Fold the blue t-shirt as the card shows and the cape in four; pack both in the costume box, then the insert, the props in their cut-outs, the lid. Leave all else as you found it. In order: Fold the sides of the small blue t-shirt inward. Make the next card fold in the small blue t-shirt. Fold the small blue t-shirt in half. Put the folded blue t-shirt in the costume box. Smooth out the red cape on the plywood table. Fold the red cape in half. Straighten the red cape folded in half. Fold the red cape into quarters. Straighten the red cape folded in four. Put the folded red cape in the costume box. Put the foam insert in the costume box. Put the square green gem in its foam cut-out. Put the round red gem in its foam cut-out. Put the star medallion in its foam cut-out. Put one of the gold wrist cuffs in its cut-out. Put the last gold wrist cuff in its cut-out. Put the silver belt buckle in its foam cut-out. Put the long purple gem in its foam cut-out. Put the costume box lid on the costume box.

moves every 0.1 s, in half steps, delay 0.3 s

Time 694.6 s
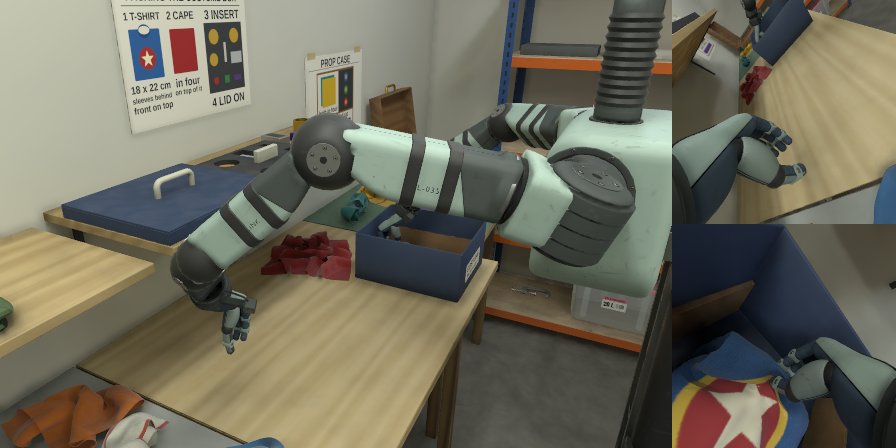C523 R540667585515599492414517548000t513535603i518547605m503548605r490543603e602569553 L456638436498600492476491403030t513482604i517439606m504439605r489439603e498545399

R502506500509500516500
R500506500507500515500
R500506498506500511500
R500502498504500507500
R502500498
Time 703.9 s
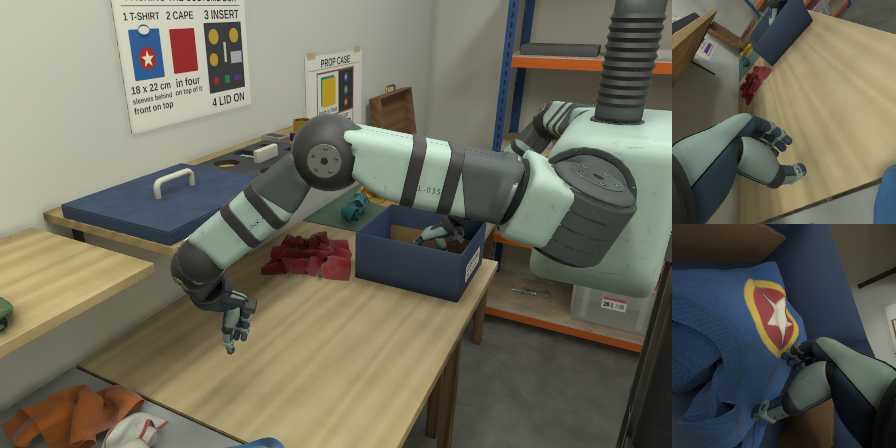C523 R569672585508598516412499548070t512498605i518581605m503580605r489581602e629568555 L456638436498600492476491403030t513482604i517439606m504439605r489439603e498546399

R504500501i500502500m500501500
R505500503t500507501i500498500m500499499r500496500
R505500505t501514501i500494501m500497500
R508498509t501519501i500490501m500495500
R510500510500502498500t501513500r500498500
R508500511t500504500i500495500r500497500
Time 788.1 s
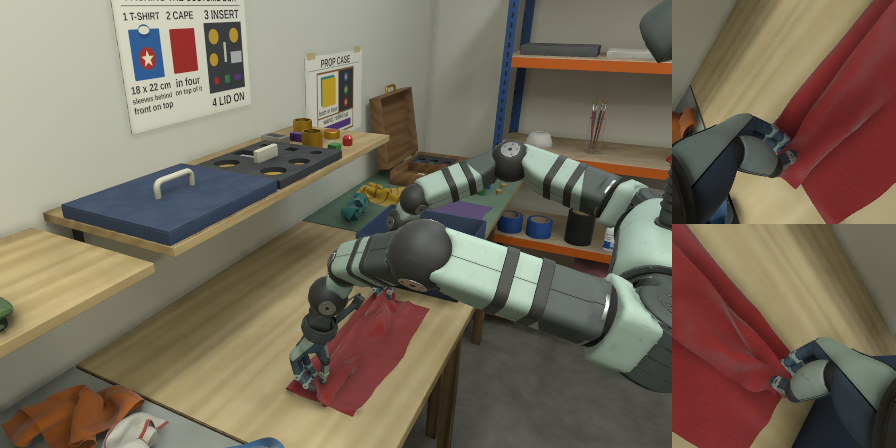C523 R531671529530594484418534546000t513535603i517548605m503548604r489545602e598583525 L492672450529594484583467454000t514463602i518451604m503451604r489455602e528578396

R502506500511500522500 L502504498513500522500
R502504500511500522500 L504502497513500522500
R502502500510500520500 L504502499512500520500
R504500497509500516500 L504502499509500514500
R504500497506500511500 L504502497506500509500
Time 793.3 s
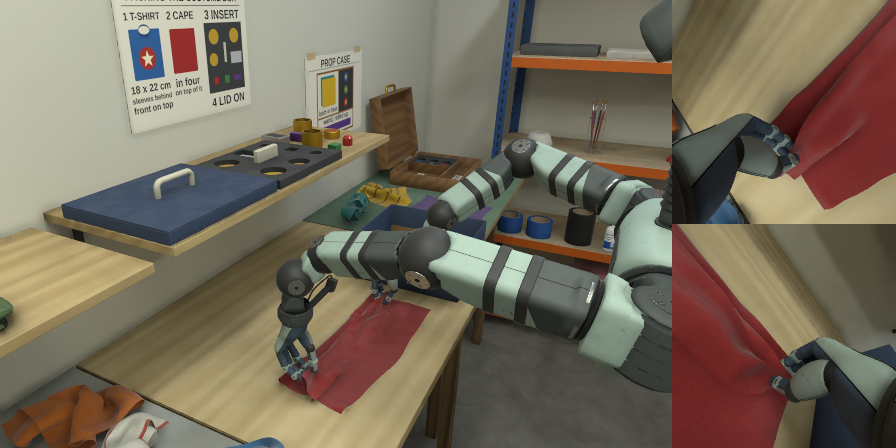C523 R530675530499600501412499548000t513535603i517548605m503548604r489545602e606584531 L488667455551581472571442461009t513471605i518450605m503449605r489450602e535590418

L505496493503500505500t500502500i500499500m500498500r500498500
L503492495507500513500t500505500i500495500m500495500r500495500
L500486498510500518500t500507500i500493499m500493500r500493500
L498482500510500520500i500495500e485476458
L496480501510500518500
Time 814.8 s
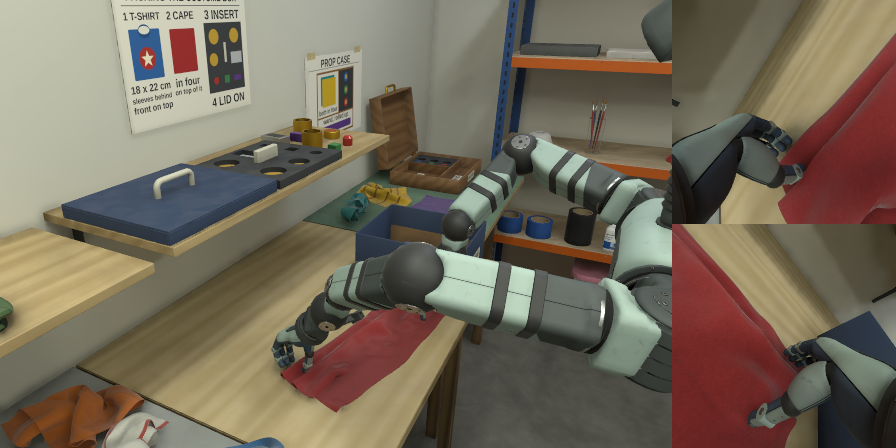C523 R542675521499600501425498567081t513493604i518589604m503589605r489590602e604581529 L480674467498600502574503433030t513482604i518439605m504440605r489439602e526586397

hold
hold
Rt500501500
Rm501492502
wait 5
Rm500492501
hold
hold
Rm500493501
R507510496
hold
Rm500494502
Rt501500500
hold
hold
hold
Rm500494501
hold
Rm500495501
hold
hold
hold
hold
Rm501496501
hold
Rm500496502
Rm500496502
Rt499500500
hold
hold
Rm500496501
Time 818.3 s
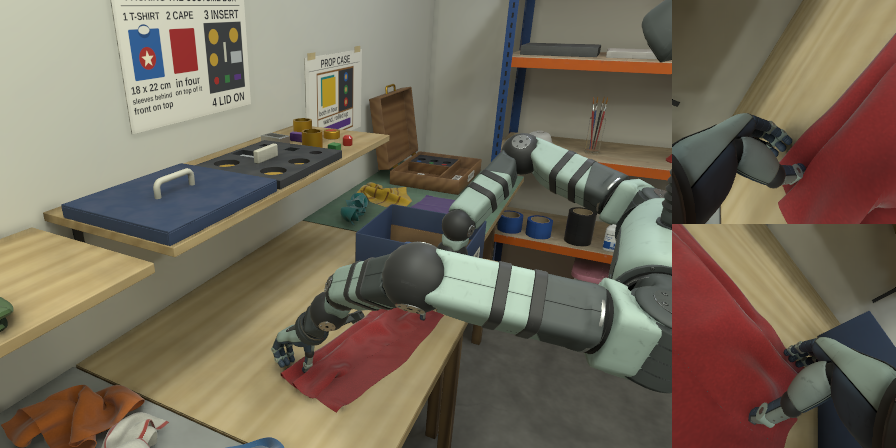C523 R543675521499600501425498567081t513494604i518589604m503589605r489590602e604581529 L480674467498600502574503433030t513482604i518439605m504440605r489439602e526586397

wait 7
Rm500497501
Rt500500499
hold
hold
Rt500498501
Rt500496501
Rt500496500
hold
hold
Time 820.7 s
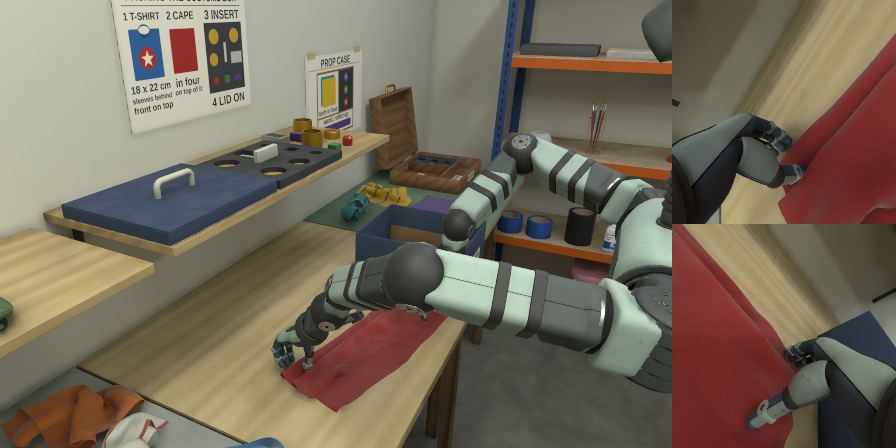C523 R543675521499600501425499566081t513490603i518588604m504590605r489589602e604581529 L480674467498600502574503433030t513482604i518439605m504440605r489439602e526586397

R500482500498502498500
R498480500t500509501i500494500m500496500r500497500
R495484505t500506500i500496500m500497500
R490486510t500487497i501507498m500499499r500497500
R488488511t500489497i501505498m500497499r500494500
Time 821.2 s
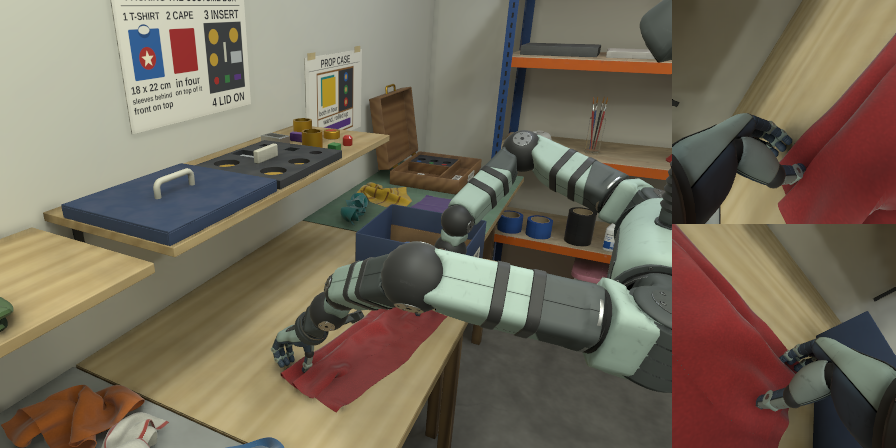C523 R542672521501600499426501567055t513511607i517573607m504583606r489580602e605579529 L480674467498600502574503433030t513482604i518439605m504440605r489439602e526586397

Rt500494498i500500499m500494500
Rt500504499i500496500m500491500r500494500
Rt500503500i500494500m500495500r500496500
Rt500504500m500495500
Rt500503500i500499500m500499500
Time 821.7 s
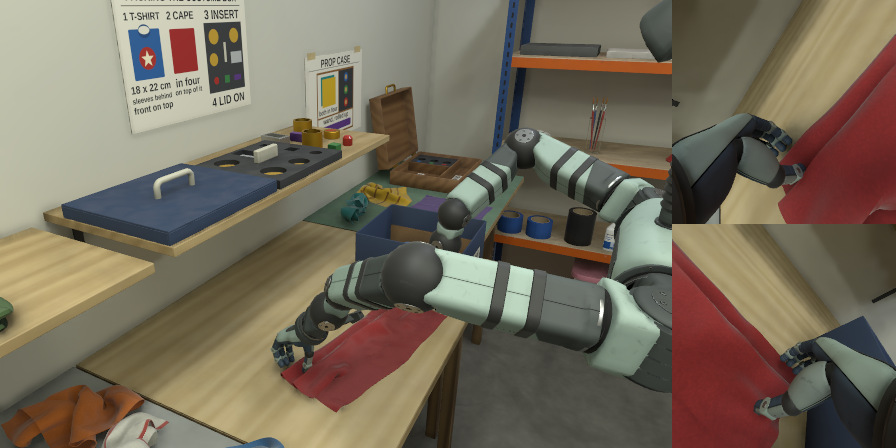C523 R540670523501600499426501567058t513505605i518574605m504576605r489573602e605578529 L480674467498600502574503433030t513482604i518439605m504440605r489439602e526586397

Rt500510499i500496500m500497500
Rt500501500i500497500r500497500
R500498500t500502500i500495500m500495500r500496500
R498496500t499501500m500495500r500496500
R496494503t500505500m500499500
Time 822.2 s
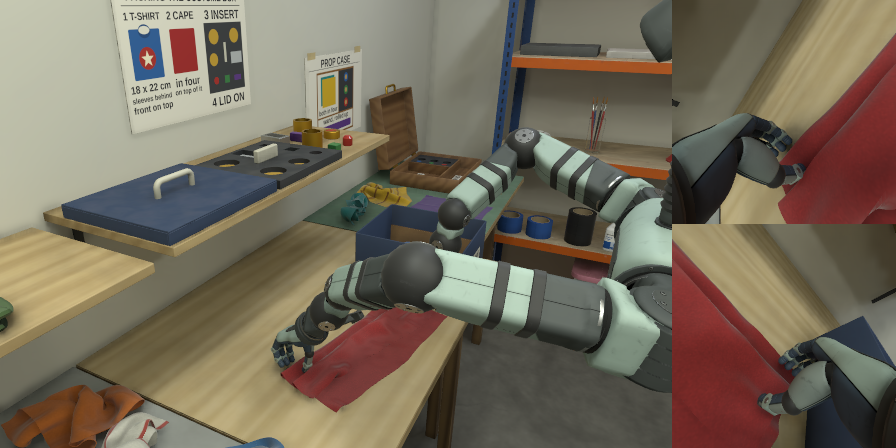C523 R540670523501600499426501567045t513512604i518568605m504571605r489570602e605578529 L480674467498600502574503433030t513482604i518439605m504440605r489439602e526586397

R493494506t499500500m500499500
R491494508t500499500m500499500
R489494508500500502500t500499500
R488494511
R488496511t500503500i500497500m500497500r500497500
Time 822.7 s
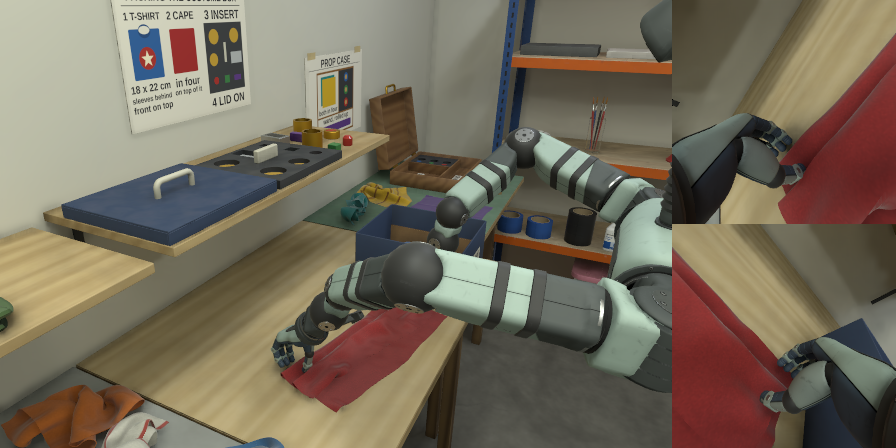C523 R539669524501600499426501567040t513514605i518565605m504567605r489566602e605578529 L480674467498600502574503433030t513482604i518439605m504440605r489439602e526586397

R486496513t500505500i500495500m500495500r500495500
R486498513502498502500t500505500i500495500m500495500
R485500515t500504500i500496500m500495500r500495500
R485502515i500498500m500499500
R487504515t500508498i500496499m500498499
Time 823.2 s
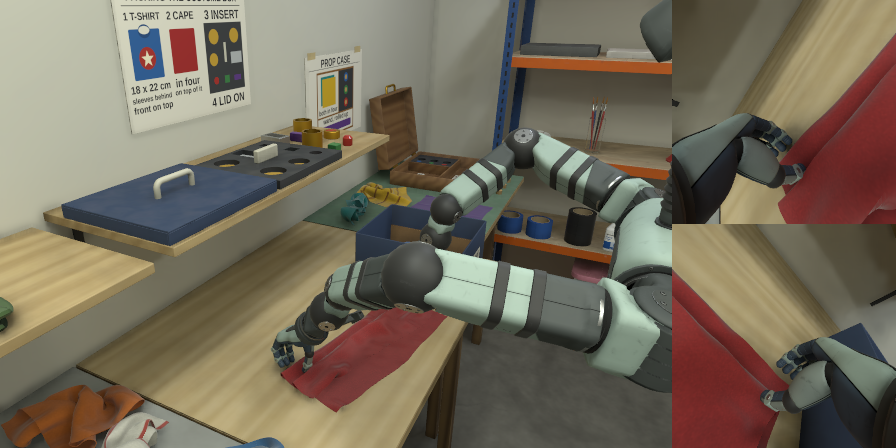C523 R534669528500600500426500567033t513517605i518561605m504562605r489562602e604578528 L480674467498600502574503433030t513482604i518439605m504440605r489439602e526586397

R490506510t500502500i500499500m500498500
R497508505t500503500i500498500
R502510502t500498501i500501501m500500501
R504512499502500502500m499500500
R505512497
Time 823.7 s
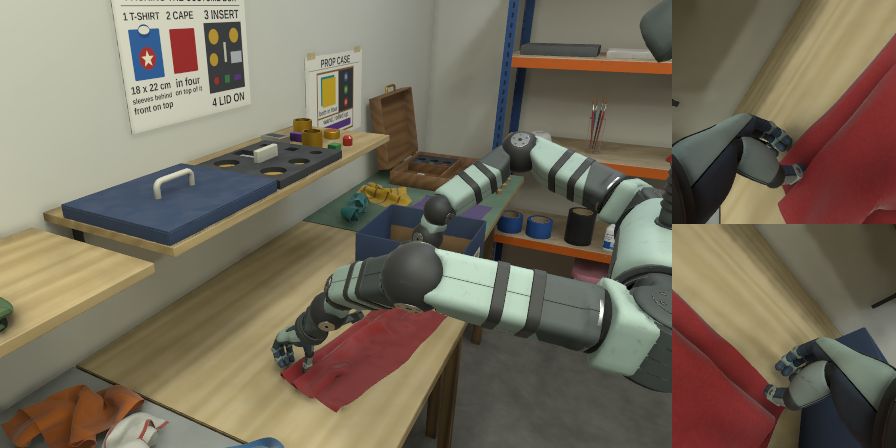C523 R531670531500600500425500566024t513522604i518558605m504559605r489559602e603580528 L480674467498600502574503433030t513482604i518439605m504440605r489439602e526586397

R505512495
R505508495
R505504495
R505502497
hold
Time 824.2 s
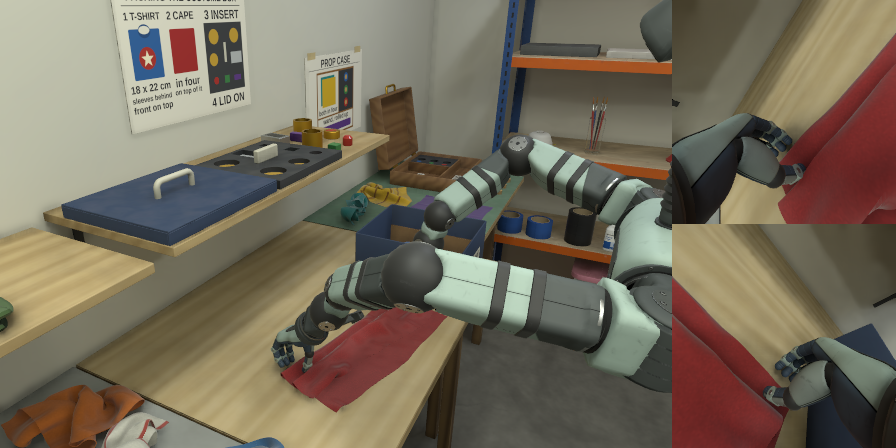C523 R532674531499600501425499566025t513521605i518558606m503558605r489559602e602582528 L480674467498600502574503433030t513482604i518439605m504440605r489439602e526586397

R504500497
hold
hold
hold
hold
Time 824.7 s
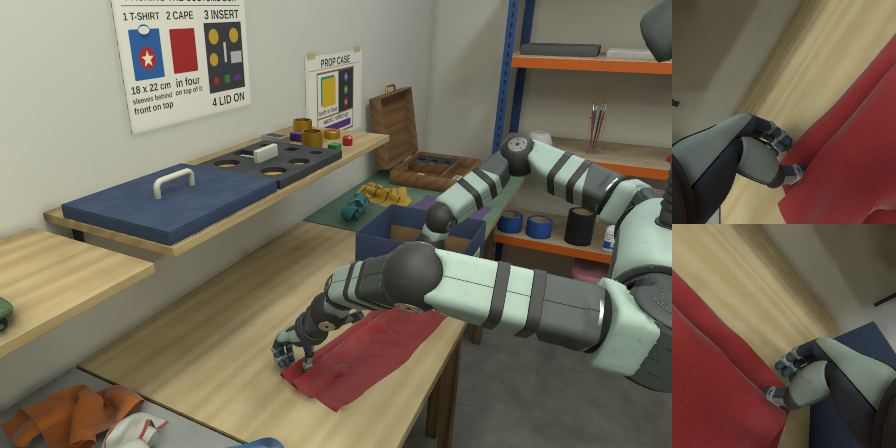C523 R532674530499600501425499566025t513521605i518558606m503558605r489559602e602582528 L480674467498600502574503433030t513482604i518439605m504440605r489439602e526586397

hold
R500500500 L502500498
R500504500 L502504498
R502506500 L502506500
R502504498 L502504500
R504506497 L502504500
L502506500
L502508500
R502506500
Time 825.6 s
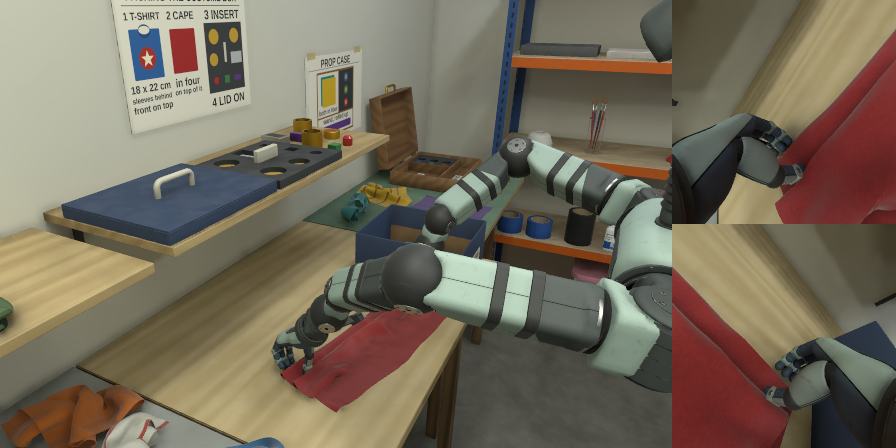C523 R532675530499600501425498566026t512520605i518558606m503558605r489559602e602583528 L480675467498600502574503433030t513482604i518439605m504440605r489439602e526587397

hold
R502508500
hold
Rt501499500
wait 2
Lt500500501
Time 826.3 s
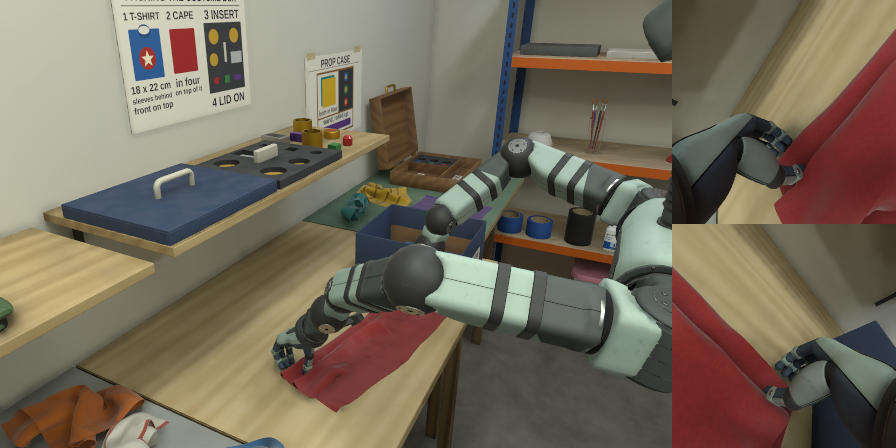C523 R532675530499600501425498566025t512521604i518558606m503558605r489559602e602583528 L480675467498600502574503433030t512482605i518439605m504440605r489439602e526588398

hold
Ri500498499m500499500r500499500 Li500502500m500501500r500502500
Rt500501500i500496499r500496500 L502508498t500498500r500504500
R502506500t501506499i500494499m501498500r500493500 Lt501492498i500505499m500502499r500507500
Rt500501500i500499500m500498500r500499500 Lt500496500i500503500m500502500r500502500
Rt500501500m500499500r500499500 L502506498t500496499m500501500r500503500
Rt501507499i500497499m500498499r500497500 Lt501492498i500503499m500501500r500502500
R502506500t501513497i500493498m500496499 Lt500499500i499500500m500501500r500499500
Rt502515496i500492498m500495499 Lt500497500i500502500r500501500
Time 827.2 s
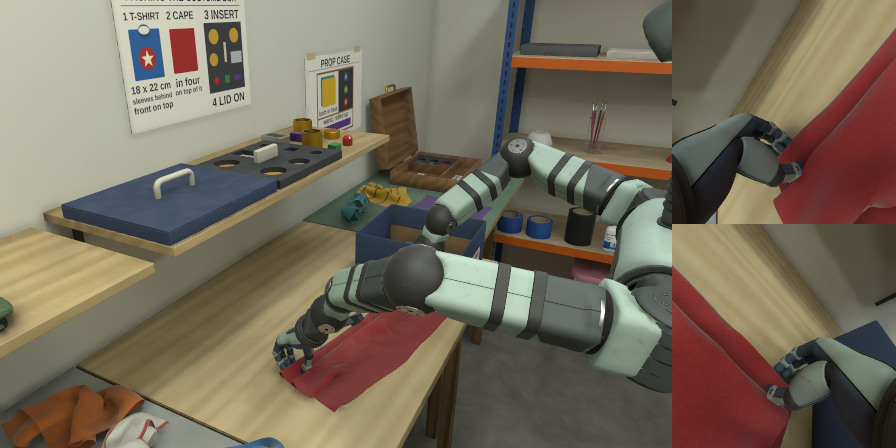C523 R532675530499600501425499566021t513522604i518555605m503556605r489555602e602583528 L480675467498600502574503433023t513478604i518443605m504442605r489444602e526588397

Ri500494498r500498500 L502506500t500493499i500505499m500502500r500503500
R502504500t500505499i500496500r500498500 Lt501488497i500509498m500504499
R502504498t499499501i500499500r500497500 Lt501491498i500506499r500504500
R502506498t499496502i500500501m500500501r500497500 L502504498t500497500i500502500m500502500
Rt499496502i500501501 L502504498t500502501r500503500
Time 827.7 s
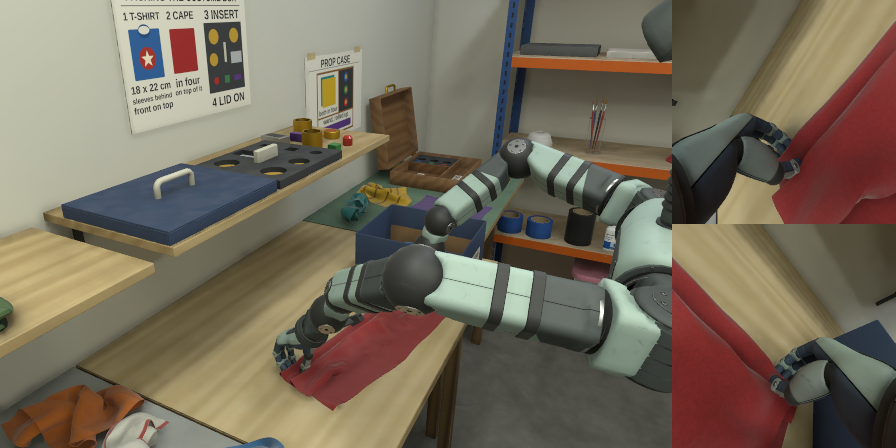C523 R532676531499600501425498566003t514535601i518548603m503551604r489550602e602583528 L480675467498600502574503433012t513471603i518449604m504444605r489447602e526588397

Rt499495502i500502501r500498500 Lt500504501
R504506497500500500500t499495502m500500501 L504506497r500502500
Rr500498500 L504508497t499505501i500499500
Rt499495502 Lt499505502i500499501
hold
Lt499505502i500499501
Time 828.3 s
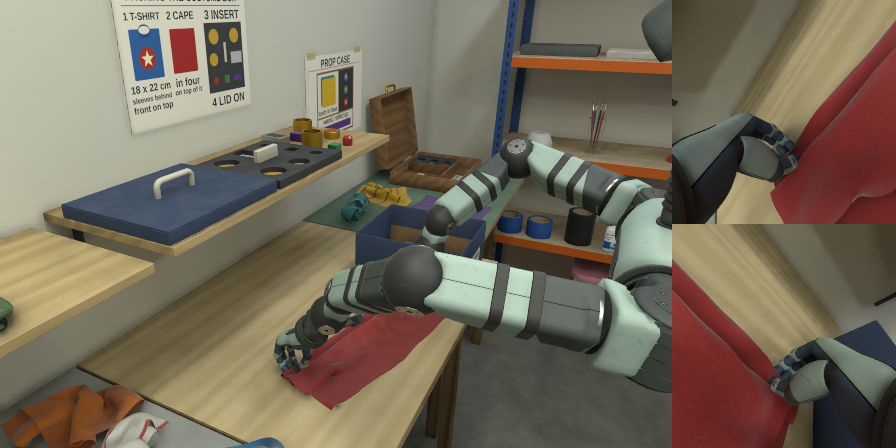C523 R532676531498600502425497567005t513533603i518549605m503550605r489546602e602583528 L480676467498600502574503433008t513468602i518450604m504446605r489451603e526588397

Rt499494501r500501500 Lt499506502i500498501r500499500
Rt499494502i500501501r500504500 Lm500500501r500496500
Ri500502501m500501501r500506500 Lm500501501
Rt499496502i500501501m500499501r500503500 Lt499505502i500499500r500499500
Rt500499501i500499500m500499500r500499500 L502508498t499503502m500503500
Rt500505498i500495498m500497499r500494500 Lt500499500i500504499m500502499r500505500
Rt501509497i500492497m500496498 Lt501492497i500508497m500503498r500506500
Lt501487495i500510497m500504498
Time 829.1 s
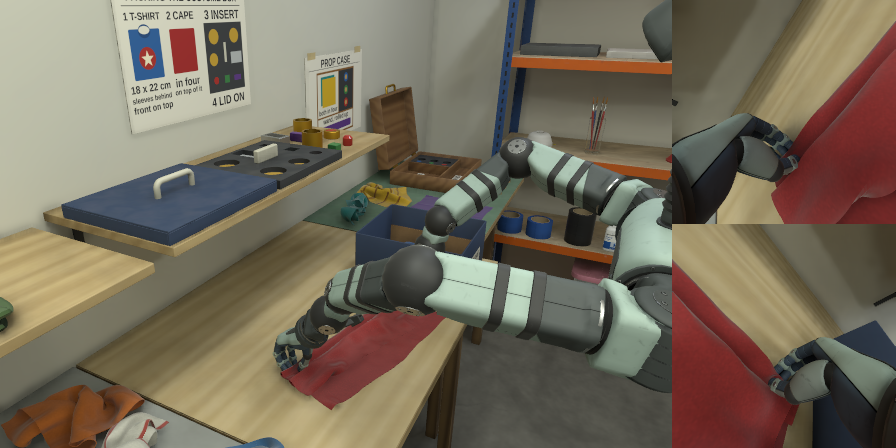C523 R532675530498600502425497567006t513532603i518550605m503550605r489550602e602583528 L480675467498600503574504433009t513469603i517449605m504447606r489448603e526588398

R502506500t501510496i499493498m500497499
Rt501511496 L504506497i499508497m500504499
hold
Ri500493497m501497499r500499500 L504506497i499508498r500501499
Ri500492497
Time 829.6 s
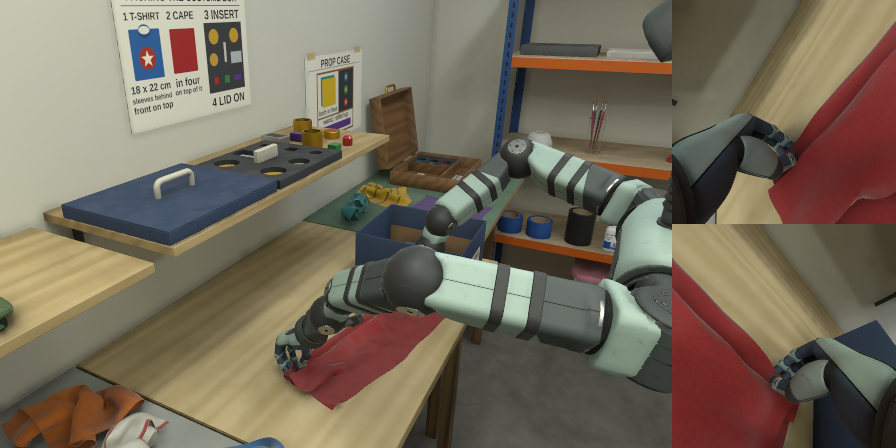C523 R532676530498600501425498566000t513535603i518547604m503547604r489544602e602583528 L479676467498600502574503433000t513464602i518453604m504450604r489454603e526588398

L504508497t501491496i500508497m500503499r500502500
Li500508497r500502500
Lt501490496m500503499
L504508497
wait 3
R502504500
L504506497498500498500
R502502500t501511495 L504504497i499508497
R502498500498500498500 L504500497498500498500
R504494499 L505498497497500496500
R504490497500502498500 L505492497m500503499
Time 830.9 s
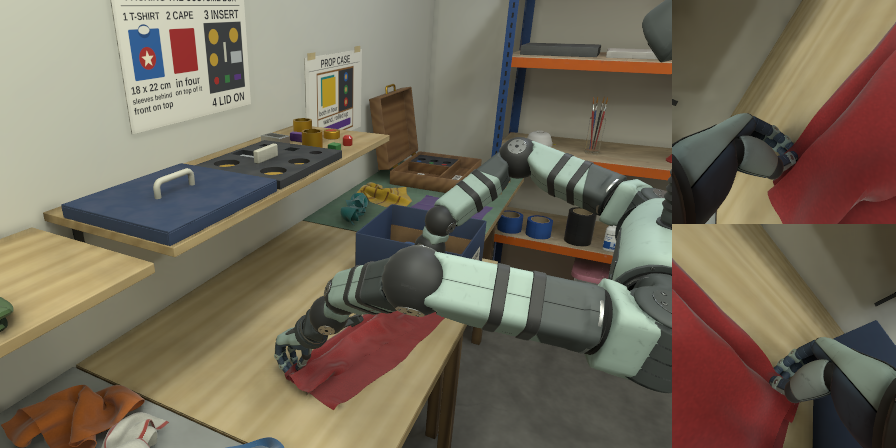C523 R532676530498600501425498566000t513535603i518547605m504547604r489543602e602583528 L479675467498600502574503433000t513464602i518454605m503451604r489455602e526588398

R504484497 L505486497498500498500
R504478497498500498500 L505480495498500498500
R505476497498498498500 L507474494498498498500
R505472495498498498500 L507470494498498498500m500503499
R507466494498496498500 L511466492497498496500
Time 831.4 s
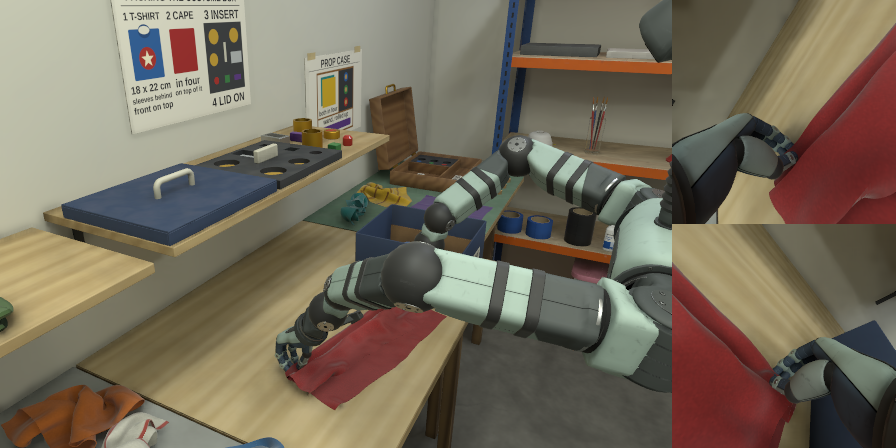C523 R532673530500600500426500567000t513535603i518547605m504547604r489543602e603581528 L480674467500600500574500433000t513464602i517454605m503451604r489456602e527586397

R509462492499496496500 L512460489497496496500i500509497
R510458490499498496500 L516458487
R510456490498498498500 L515456485498496498500r500501500
R510456490498496498500 L517456484t501489496m501504499
R512456489 L520456486498498498500
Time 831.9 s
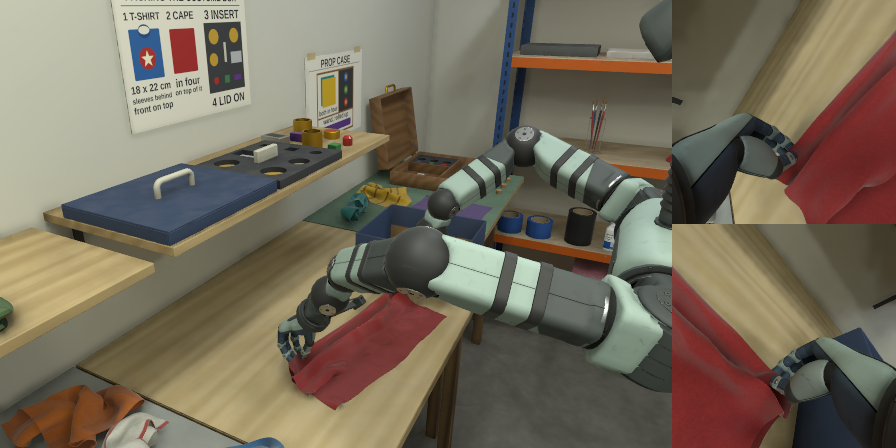C523 R534665529503600498424503565000t513535603i518547605m504547604r489543602e606574528 L483665465502600498576497435000t513464602i518454605m503451605r489456602e528578395

R512456489500496498500 L520458486498496498500r500501500
R514458489500496498500 L520458486500496498500i498509496m500504498r500502500
R514458489500496500500 L523458483502496500500t501488495
R516458487500496502500e519484504 L525458481502496502500
R518458486503496504500 L527456480500494502500i500510496m500504498e507480474
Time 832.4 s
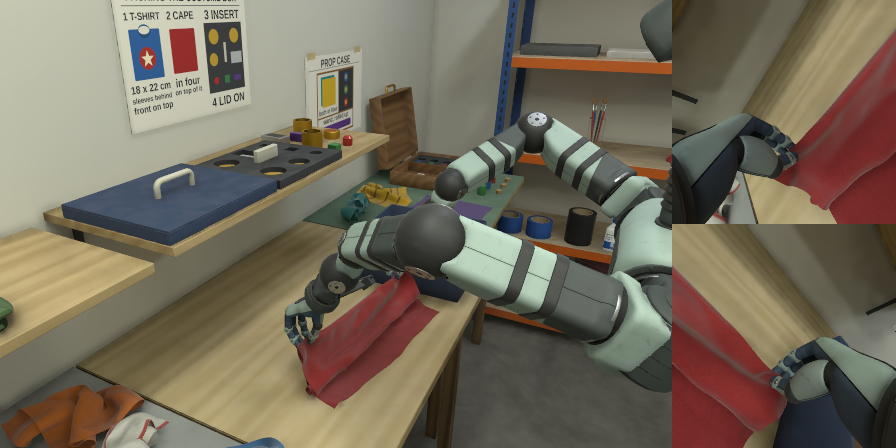C523 R536654526504600497422505563000t513535603i518547605m504547604r489543602e609568528 L487654461503600496578495437000t513464603i519454605m504451605r489456603e530570391

R518458486503494504500 L529456480500494502500e509478476
R519458484502494502500 L528460478500496502500
R519460484502496502500 L528460478502496502500
R520462486500496502500 L530460478502496502500
R519462484500496502500 L532462477501496504500
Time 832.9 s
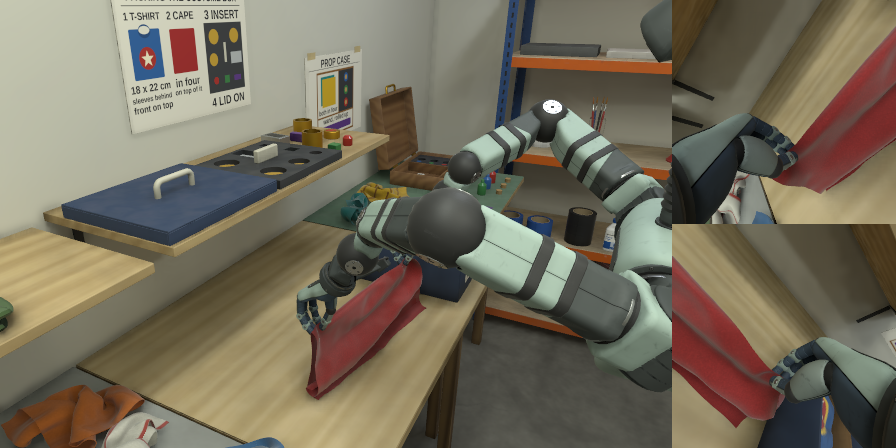C523 R541642523502600498419503559000t513535603i518547605m504547604r489543602e617561528 L494642456502600498581497441000t513464603i518454605m503452605r489457603e533561382

R521464483502496502500 L533464479501496504500
R522466485503494504500 L533466479503494504500
R522468485503494505500 L532470477503494504500
R522470485503494505500 L532472477503494504500
R520474486503494504500 L531472480503494504500
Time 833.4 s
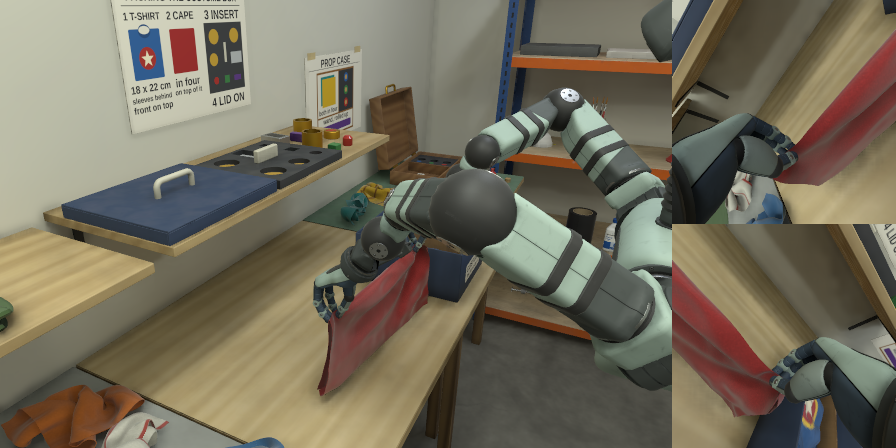C523 R546632519500600500417500556000t513535603i518547605m504547604r489543602e624555528 L502632450499600500583500444000t513464603i518454605m503451605r489457603e538554375

R518478488503494504500 L529476482503494504500
R516480489503496504500 L527480482503496504500
R514482489503496504500 L523482485501496504500
R512486489 L520486486501496504500
R511488494500498502500 L516490489
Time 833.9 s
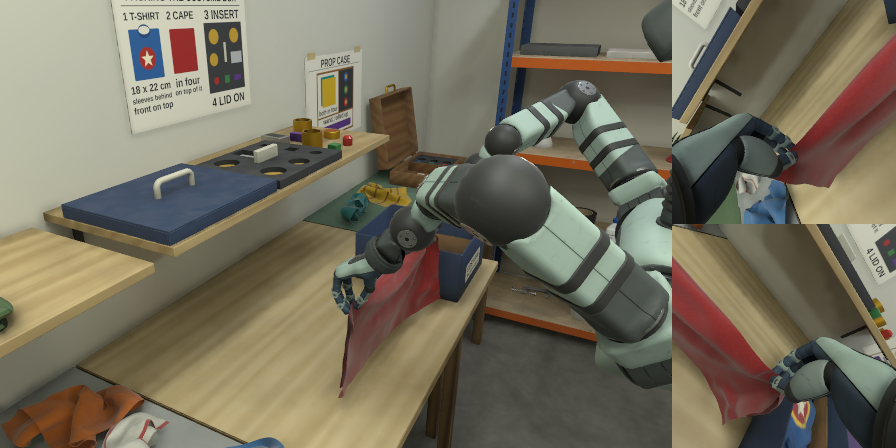C523 R550625516496600502414495551000t513535602i518547605m504547604r489543602e629553528 L509625445496600502586505449000t513464603i518454605m503451605r489457603e542550370

R509490494500498502500 L514492491
R507494494 L511492494500498502500
hold
L504498499
R502498500
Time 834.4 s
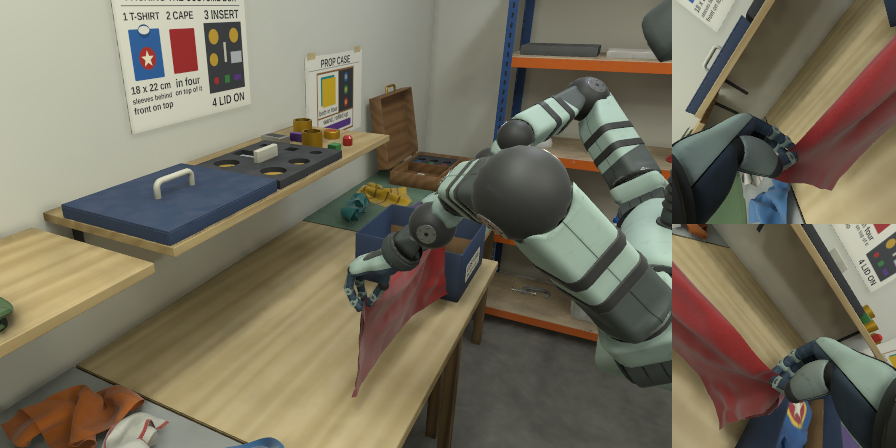C523 R553622514493600504413492549000t513535602i518547605m504547604r489543602e633551528 L513622442493600503587507451000t513464603i518454605m503451605r489457603e545547367

hold
L502498498
hold
hold
hold
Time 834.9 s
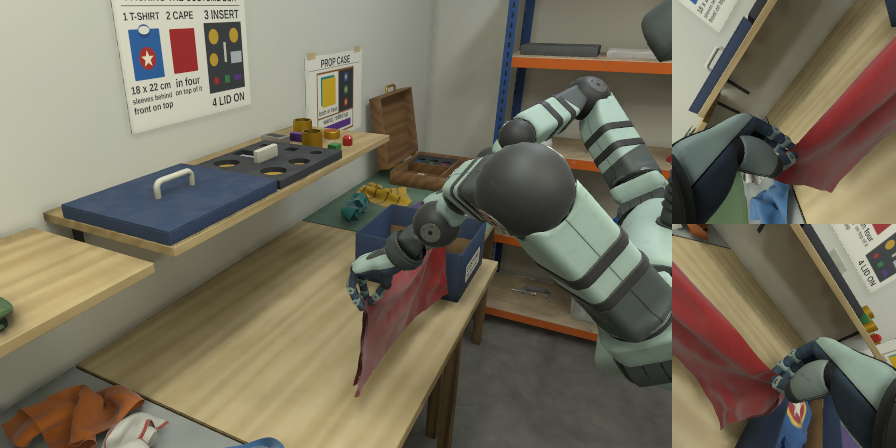C523 R553621513493600504413492549000t513535602i518547605m504547604r489543602e633551528 L514622442493600503587508452000t513464603i518454605m503451605r489457603e546547367

hold
hold
hold
R500500498 L500500500
R498502500 L498502500
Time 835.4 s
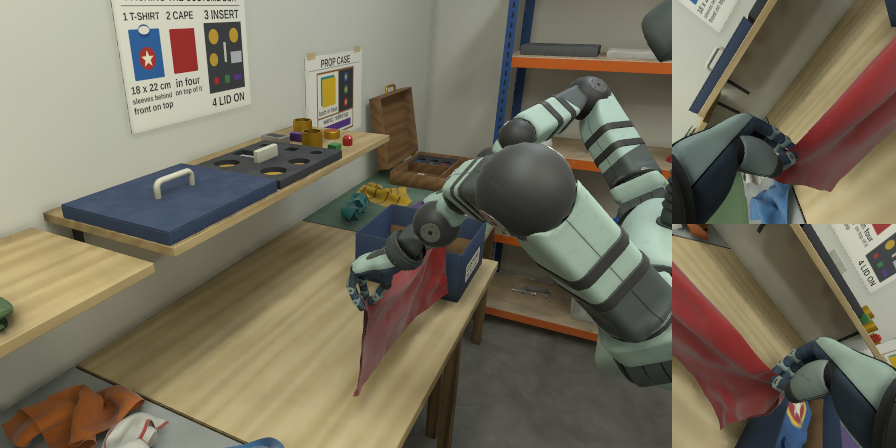C523 R553621513493600504413492549000t513535602i518547605m504547604r489543602e633551528 L514622442493600503587508452000t513464603i518454605m503451605r489457603e546547367

R495506503 L493506504
R489510504 L489508504500500498500
R483514506500498500500 L485512507
R481516508500498498500 L480516510500500498500e480520510
R478518511 L476520513500500498500e478522513
R472522514500500498500 L472522514500500498500
